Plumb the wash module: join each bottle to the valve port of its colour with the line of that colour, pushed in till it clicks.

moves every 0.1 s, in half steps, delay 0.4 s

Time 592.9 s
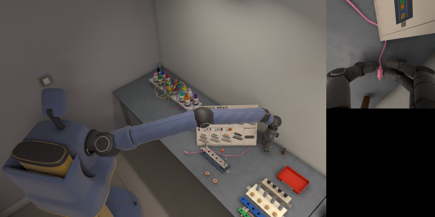C544 R646849492500600500528500596020t500478659i515520660m485520660e527735469

Ri500495500m500495500
Rt500504500i500495500m500495500
Rt500504500i500495500m500495500
Ri500495500m500495500
Rt500501500i500495500m500499500
Rt500498500i500495500m500501500
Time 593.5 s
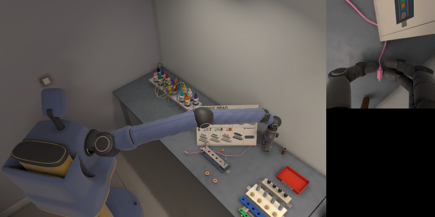C544 R645849492500600500528500596013t500482659i515517660m485517660e527735468

Rt500500499i500498500m500499500
Rt500508495i500495496m500492496
Rt500517490i500489492m500486492
Rt500521486i500485490m500482489
Rm500482490
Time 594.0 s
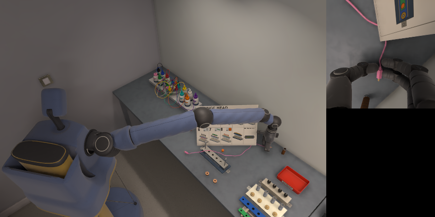C544 R645849492500600500528500596007t500483659i515509660m485514660e527735468

Rt500518489i500490495m500484492
Rt500515490i500493497m500486494
Rt500512493i500496498m500488496
Rt500510494i500497499m500489497
Rt500511493i500496498
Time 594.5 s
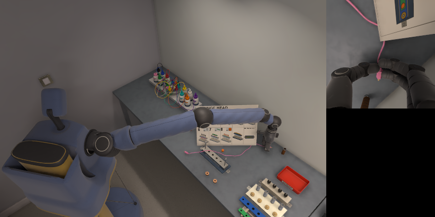C544 R645849492500600500528500596000t500487658i515503657m485512659e527735468

Rt500514492i500494497m500488495
Rt500516489i500492495m500486493
Rt500518488i500490494m500484492
Rt500520486i500489493m500482491
Rt500522484i500488492m500480490
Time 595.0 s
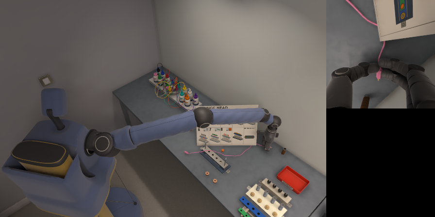C544 R645849492500600500528500596000t500486659i515504658m485511660e527735468

Rt500523483i500487492m500479489
hold
Ri500487491
hold
hold
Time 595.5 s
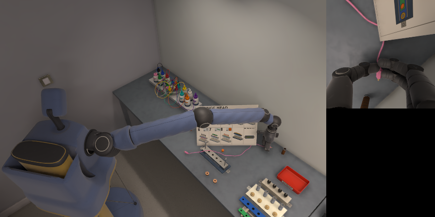C544 R645849492500600500528500596000t500487660i515502658m485511660e527735468

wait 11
Rt500524481m500479489
hold
hold
hold
hold
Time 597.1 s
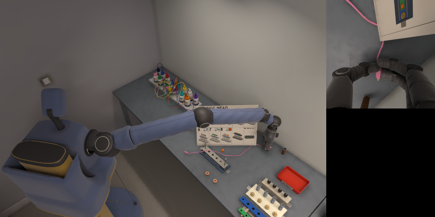C544 R645849492500600500528500596000t500487661i515501658m485511660e526735468

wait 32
R494496499502496500500
R495494503503490497500
R495494505505486497500
R493494506505484497500t500523483i500488493m500482489
R495494507505484495500t500520486i500490495m500485491
R494494510505484495500t500516489i500492497m500488493
R495496507505484497500t500513491i500495498m500490494
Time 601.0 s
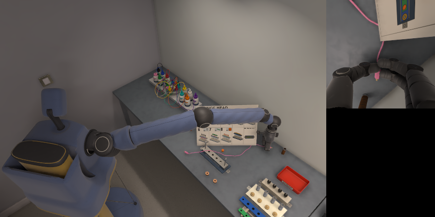C544 R645849493502600502522498598000t500488660i515502657m485507660e526733467

R495496505505484497500
R495496505505484495500
R493494508505484495500
R493494508505484495500
R495494507505484495500
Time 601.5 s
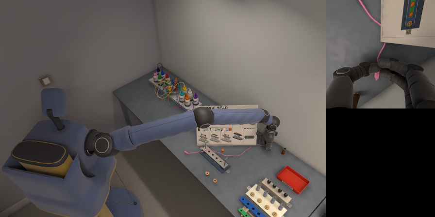C544 R646849495505600506507493600000t500488660i515502657m485508661e526729463

R495496505505484495500
R495496505505486495500e502508498
R495494505505488495500
R495494505503490495500
R496494501502494498500m500490494
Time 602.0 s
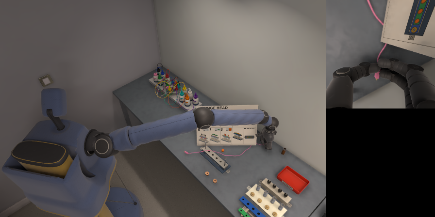C544 R646849497508599512491489599000t500488660i515502657m485508661e526726459

hold
hold
hold
R498494498
R500496498500498498500
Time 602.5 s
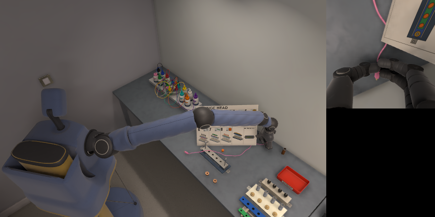C544 R646848498509599514483487598000t500488660i515502657m485508661e526724458

R500496498500496498500
R500494498500496500500
R502494498500496500500
R502496498
R500496498500496498500
R500494498
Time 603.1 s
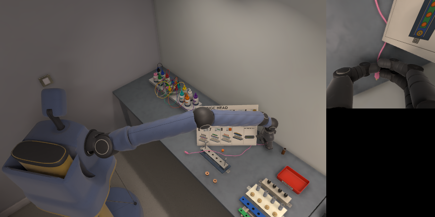C544 R646849498510598514482488598000t500488660i515502657m485508661e526725458

R500494498502496500500
R500494498502496500500
R502496498500496498500t500514491i500494498
R502496500t500516489i500492497m500488493
R504494499500496500500t500518487i500490495m500486491
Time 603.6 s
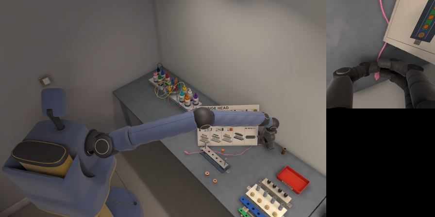C544 R648848498510598514479488597000t500488660i515502657m485508661e526726459

R503494497500496500500t500520485i500488494m500484490
R505496497500496498500t500522483i500487492m500482488
R508494498t500524481i500485491m500481487
R509494496500496498500
R509494496500494498500m500481487
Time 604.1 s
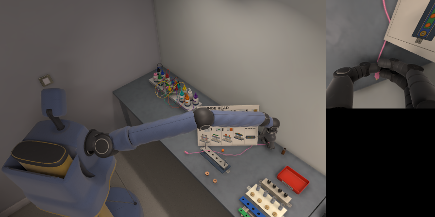C544 R649848498509599515475488596000t500488661i515503658m485508661e526728460

R510496498
R510494498502496498500
R512494497502496498500
R514494497500494498500
R516494497
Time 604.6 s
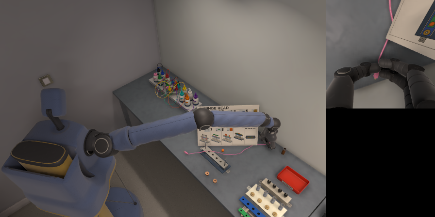C544 R649849498509599514473489595000t500490660i515504657m485506661e527729460

R507496496500496498500
R505490497500494498500
R507494496
R511496496500496498500
R511494496502496498500
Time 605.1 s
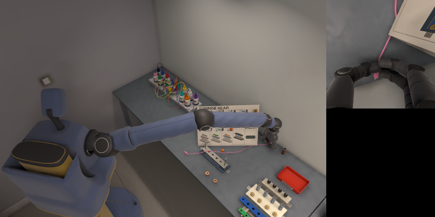C544 R651849498509599514470489595000t500490660i515505657m485507661e527731461

R514492497502494498500
R516494497500494498500
R496498499500500500500i500482491
R494494499
hold
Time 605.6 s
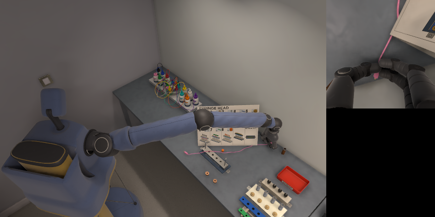C544 R652849498509598515467489594000t500490660i515505657m485507661e527733461

R499494496
hold
hold
R500494498500498498500
hold
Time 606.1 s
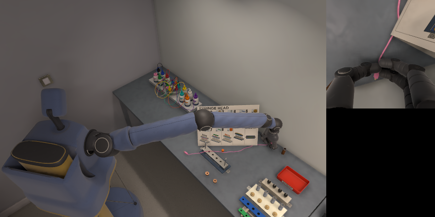C544 R652849498509598515467489594000t500491660i515505658m485507661e527732461

R502492498
R503494497
R505494497
R505494497
R507494496
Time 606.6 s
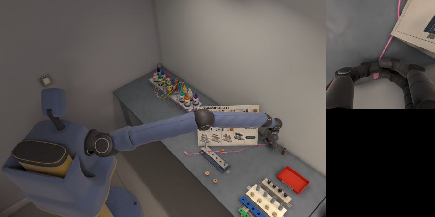C544 R652848498509598515466489594000t500491660i515505658m485507662e527732461

R509494496
R509494496i500481490
R511494496
hold
R513494495
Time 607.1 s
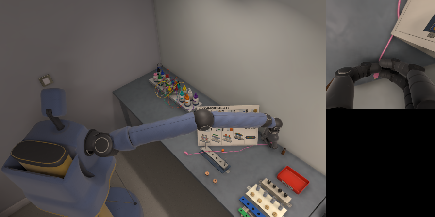C544 R652849497509599515467489594000t500491660i515505658m485507662e527733462

R516494497
R516494497
R515494495
R517494494
R518494496
